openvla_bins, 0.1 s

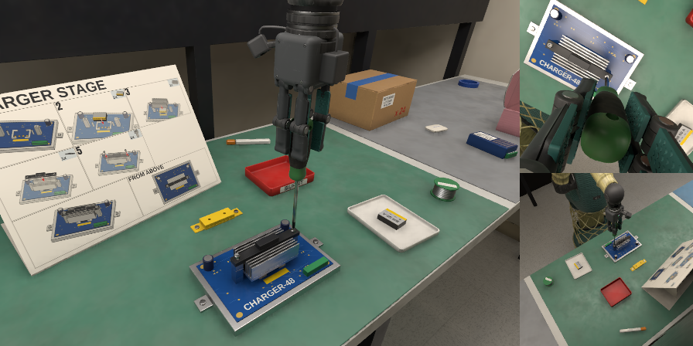R 59 -49 482, -3 86 51, 65 -37 66, 31. Base. Camera 440, 3 -86 -51

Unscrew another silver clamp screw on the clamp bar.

128 130 129 128 116 121 0 128 128 128
